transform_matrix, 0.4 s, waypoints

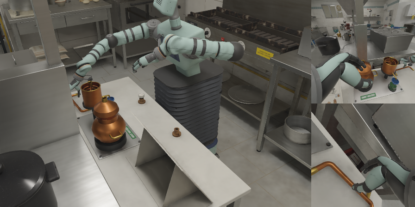R 739 -134 68, 0 -5 -100, 100 8 0, 42, tips 13 12 105, 17 67 105, 3 67 105. L 501 318 382, 11 -66 -74, -99 -17 0, 35, tips 12 -16 104, 18 -63 105, 3 -63 105. Base. Camera 998 1373 927, -40 -74 -54, -87 50 -3
right matrix: -0.078 0.997 0.003 0.739 0.996 0.078 -0.053 -0.134 -0.053 -0.001 -0.999 0.068; gripper: 0.042; thumb: 0.013 0.012 0.105; index: 0.017 0.067 0.105; middle: 0.003 0.067 0.105
left matrix: 0.123 -0.986 0.113 0.501 -0.735 -0.167 -0.658 0.318 0.667 -0.002 -0.745 0.382; gripper: 0.035; thumb: 0.012 -0.016 0.104; index: 0.018 -0.063 0.105; middle: 0.003 -0.063 0.105
base: 0.000 0.000 0.000

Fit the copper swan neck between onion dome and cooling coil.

right matrix: -0.069 0.998 0.005 0.738 0.996 0.070 -0.062 -0.135 -0.062 0.001 -0.998 0.027; gripper: 0.028; thumb: 0.013 0.024 0.103; index: 0.017 0.058 0.104; middle: 0.004 0.061 0.104
left matrix: 0.123 -0.986 0.113 0.501 -0.735 -0.167 -0.657 0.318 0.667 -0.002 -0.745 0.381; thumb: 0.012 -0.015 0.104
